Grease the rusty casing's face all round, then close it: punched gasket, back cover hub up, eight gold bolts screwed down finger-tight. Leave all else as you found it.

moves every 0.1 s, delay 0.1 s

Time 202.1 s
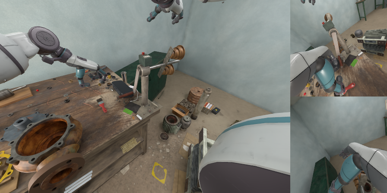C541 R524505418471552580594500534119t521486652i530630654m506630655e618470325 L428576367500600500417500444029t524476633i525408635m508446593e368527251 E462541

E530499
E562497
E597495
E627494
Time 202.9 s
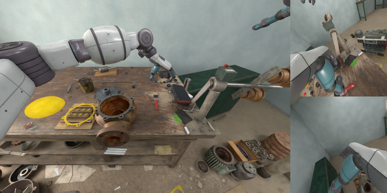C539 R651506344538552576589500455119t521486652i530630654m506630655e649471212 L548576377500600500402500521029t524476633i525408635m508446593e423528340 E509539

E612494
E577496
hold
hold
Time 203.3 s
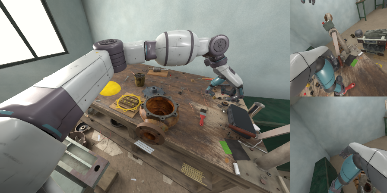C538 R683506277564552556566500424119t521486652i530630654m506630655e630471156 L601577348500600500418500557029t524476633i525408635m508446593e471528361 E531538

hold
hold
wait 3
L503508504
L507517509
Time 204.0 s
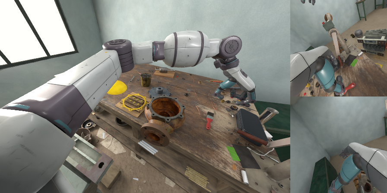C538 R684506273565552555564500423119t521486652i530630654m506630655e629471153 L603577346500600500419500559029t524476633i525408635m508446593e474528362 E532538

L513530515
L517538520e517520497
L518544522e519523496
L518543522e521524495
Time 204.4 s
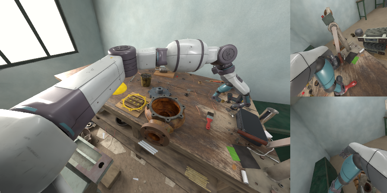C538 R684506273565552554564500423119t521486652i530630654m506630655e629471153 L608589352500600500419500559029t524476633i525408635m508446593e480536361 E532538

L518543522e522525493
L518543522e523525491
L518544522e526525490
L518546521e526527488
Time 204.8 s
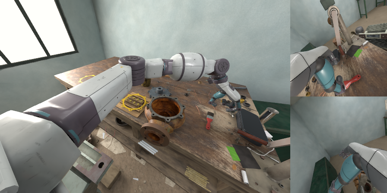C538 R684506273565552554564500423119t521486652i530630654m506630655e629471153 L616607361500600499419500559029t524476633i525408635m508446593e490547357 E532538

L516546519e524528487
L513544516e523524488
L508537509
L503526503
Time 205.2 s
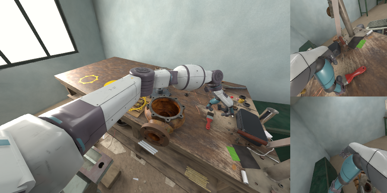C538 R684507273565553554564500423119t521486652i530630654m506630655e628471153 L621626369500600499419500559029t524476633i525408635m508446593e499557352 E532538

L500512500
L499504500
hold
hold
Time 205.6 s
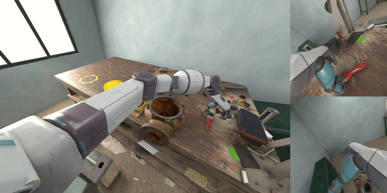C538 R684506273565552555564500423119t521486652i530630654m506630655e629471153 L622631369500600500419500558029t524476633i525408635m508446593e499559352 E532538

hold
L497506506500499500500
L493512511
L493517510499499500500
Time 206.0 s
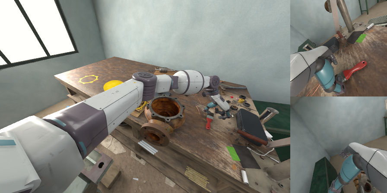C538 R684506273565552555564500423119t521486652i530630654m506630655e628471153 L620633371500600501418500558029t524476633i525408635m508446593e498561352 E532538

L497516504499499500500
L499511501
L500504500
hold
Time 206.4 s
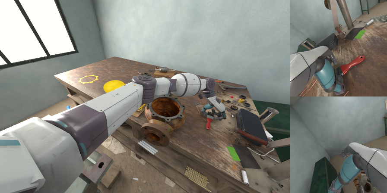C538 R684506273565552555564500423119t521486652i530630654m506630655e628471153 L619637372500600500418500557029t524476633i525408635m508446593e498563351 E532538

hold
hold
L500502500
L500504500
L500505500
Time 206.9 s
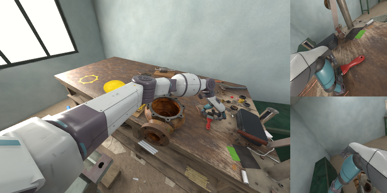C538 R684506273565552555564500423119t521486652i530630654m506630655e629471153 L619638372500600500418500557029t524476633i525408635m508446593e499564351 E532538

L500505500
L500506500
L500506500e501500499
L500506500
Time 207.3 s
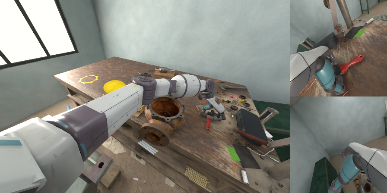C538 R684506273565552555564500423119t521486652i530630654m506630655e629471153 L619640372500600500418500557029t524476633i525408635m508446593e499565351 E532538

L500505501
L500506500
L500500500
hold
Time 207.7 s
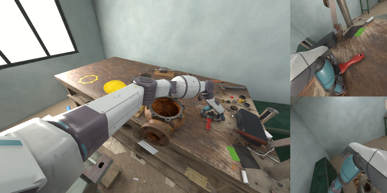C538 R684506273565552555564500423119t521486652i530630654m506630655e629472153 L620642372500600500418500557028t524476633i525408634m508446593e500565351 E532538

hold
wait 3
Lt501499500i500501500
Lt500496500i500505500
L500500500
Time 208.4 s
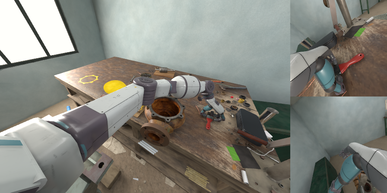C538 R684506273565552555564500423119t521486652i530630654m506630655e629471153 L619641372500600500418500557028t524475633i525408635m508446593e499565351 E532538

Lt500496500i501505500
L500499500t500496500i500505500
hold
Lt500501500i500501500
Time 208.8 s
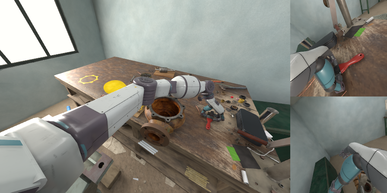C538 R684506273565552555564500423119t521486652i530630654m506630655e629471153 L619641372500600500418500557021t524471633i525414635m508446593e499565351 E532538

Lt500499499i500503498m501500497
Lt501496499i501504498m501501496
hold
Lt501494499i501505499m500500496
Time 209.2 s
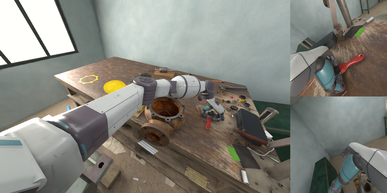C538 R684506273565552555564500423119t521486652i530630654m506630655e629471153 L619641372500600500418500557020t524471633i525415634m509447590e499565351 E532538

Lm500500496
Lm500500496
Li500506498m500500496
Lt500495498m500500496
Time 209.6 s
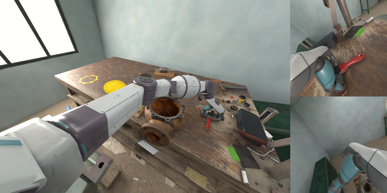C538 R684506273565552555564500423119t521486652i530630654m506630655e629471153 L619641372500600500418500557019t524471633i526415635m509447585e499565351 E532538

hold
L500499500m500499497
L500495500
L500491500
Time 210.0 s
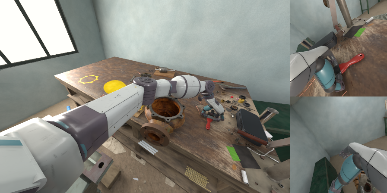C538 R684506273565552555564500423119t521486652i530630654m506630655e629471153 L619641372500600500418500557019t524470633i525415635m509446581e499565351 E532538

L500489500i501506499m500499498
L500489500
L500490500
L500492500
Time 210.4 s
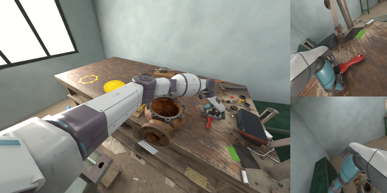C538 R684506273565552555564500423119t521486652i530630654m506630655e629471153 L619636372500600500418500557020t524470633i525415635m509445579e498563352 E532538

L500496500
hold
hold
L500489500
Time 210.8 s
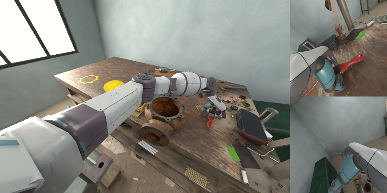C538 R684506273565552555564500423119t521486652i530630654m506630655e629471153 L619635372500600500418500557020t524470633i525415635m509445579e498562352 E532538

L500477500
L500461500e495477506
L499453499e495471507
L500445500e495469506
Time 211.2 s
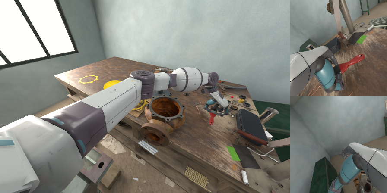C538 R684506273565552555564500423119t521486652i530630654m506630655e629471153 L619621372500600500418500557020t524470633i525415635m509445579e496554354 E532538

L499446500e494471504
L495446500e492471505
L488448499
L476455497
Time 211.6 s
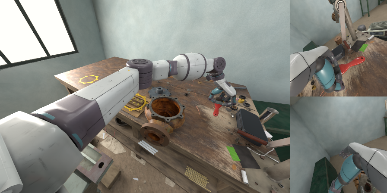C538 R684507273565552555564500423119t521486652i530630654m506630655e628471153 L617600372500600500418500557020t524470633i526415635m509445579e492543357 E532538

L464463496500500500500
L453476495e448485516
L447488494e443490515
L445497493e441496512
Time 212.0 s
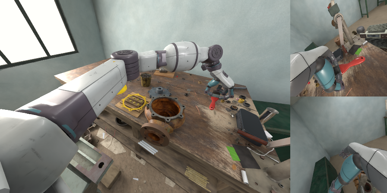C538 R684506273565552555564500423119t521486652i530630654m506630655e629472153 L601588369501600501418500557020t524470633i526415635m509445579e473536363 E532538

L444501493e441501509
L445500494e443500506
L444501493e445501504
L445501493e446502501
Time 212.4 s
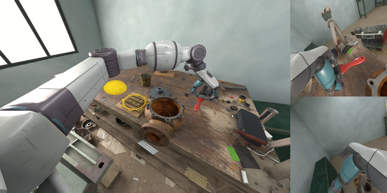C538 R684506273565552555564500423119t521486652i530630654m506630655e629472153 L578588366501600501418500557020t524470633i526415635m509445579e449536365 E532538

L445501493e445502498
L445501493e445501495
L446504493e447502493
L452505494
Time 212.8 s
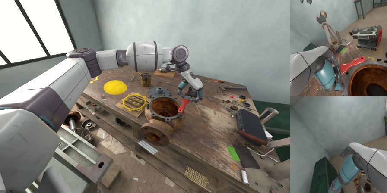C538 R684507273565552555564500423119t521486652i530630654m506630655e629472153 L556589363501600501418500557020t524470633i526415635m509445579e427537364 E532538

L461507496
L475513497
L488517499
L497514499
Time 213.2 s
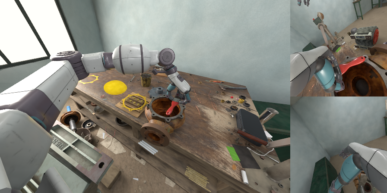C538 R684507273565552555564500423119t521486652i530630654m506630655e629472153 L545593361501600500418500557020t524470633i526415635m509445579e416540362 E532538

hold
hold
hold
hold
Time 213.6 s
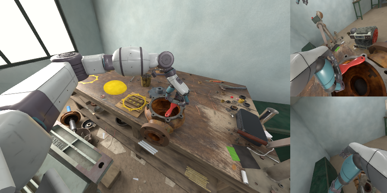C538 R684507273565552555564500423119t521486652i530630654m506630655e629472153 L545595361500600500418500557020t524470633i526415635m509445579e416540362 E532538

L500502500
L500504500
L501506499
L501505499
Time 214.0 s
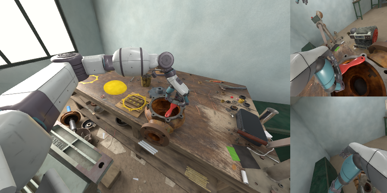C538 R684507273565552555564500423119t521486652i530630654m506630655e629471153 L545596361500600500418500557020t524470633i526415635m509445579e416541361 E532538

L501505499
L500505500
L500506500
L500505500e499498500
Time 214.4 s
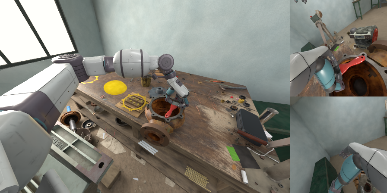C538 R684507273565552555564500423119t521486652i530630654m506630655e629472153 L545598361500600500418500557020t524470633i526415635m509445579e416542362 E532538

L500505500
L500505500
L500506499
L500500500
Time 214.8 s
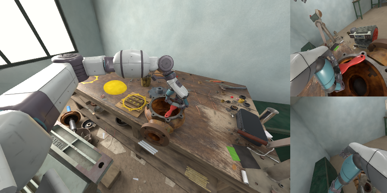C538 R684506273565552555564500423119t521486652i530630654m506630655e629471153 L545599361500600500418500557020t524470633i526415635m509445579e416541362 E532538

hold
hold
hold
hold
